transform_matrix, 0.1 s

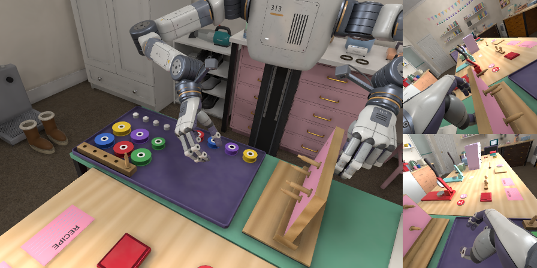R 612 -50 107, 4 71 -70, 98 -17 -11, 45, tips 15 17 124, 24 77 125, 6 77 125, -10 40 66, -21 39 60. L 587 237 163, 28 -16 -95, -96 4 -29, 46, tips 15 -16 124, 24 -77 125, 7 -77 125, -10 -40 66, -21 -39 59. Base. Camera 1085 122 535, -73 -31 -60, -43 90 6
right matrix: 0.200 0.979 0.045 0.612 0.683 -0.172 0.710 -0.050 0.703 -0.112 -0.703 0.107; gripper: 0.045; thumb: 0.015 0.017 0.124; index: 0.024 0.077 0.125; middle: 0.006 0.077 0.125; ring: -0.010 0.040 0.066; little: -0.021 0.039 0.060
left matrix: -0.086 -0.957 0.278 0.587 -0.987 0.043 -0.155 0.237 0.137 -0.287 -0.948 0.163; gripper: 0.046; thumb: 0.015 -0.016 0.124; index: 0.024 -0.077 0.125; middle: 0.007 -0.077 0.125; ring: -0.010 -0.040 0.066; little: -0.021 -0.039 0.059
base: 0.000 0.000 0.000

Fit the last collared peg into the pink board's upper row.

right matrix: 0.173 0.985 0.023 0.630 0.798 -0.154 0.583 -0.093 0.577 -0.083 -0.812 0.110; index: 0.024 0.078 0.126; ring: -0.010 0.040 0.065; little: -0.022 0.039 0.060
left matrix: -0.086 -0.957 0.277 0.587 -0.987 0.044 -0.155 0.236 0.137 -0.287 -0.948 0.162; thumb: 0.015 -0.015 0.125
